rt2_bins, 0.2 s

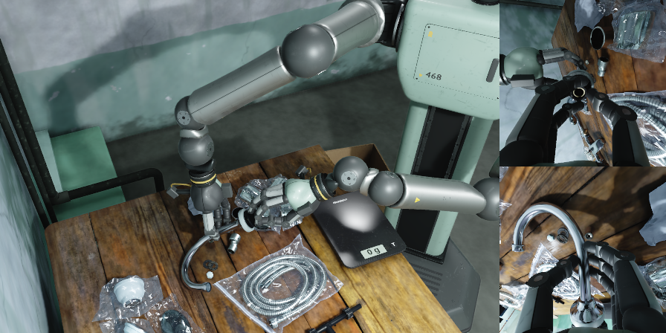R 544 -424 69, 11 22 -97, -94 -30 -18, 11, tips 0 -15 144, 23 10 146, 0 14 146, -23 11 146. L 500 -327 122, 38 -74 -56, -11 56 -82, 23, tips 0 15 145, 23 -1 143, 0 -25 148, -23 -4 143. Camera 1275 13 1111, -65 -31 -70, -42 91 -1

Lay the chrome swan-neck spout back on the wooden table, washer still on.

0 128 128 128 128 128 128 255 128 128 128 128 128 128 128 128 128 128 128 128 128 128 128 102 190 171 240 128 128 128 128 128 128 128 128 128 128 128 128
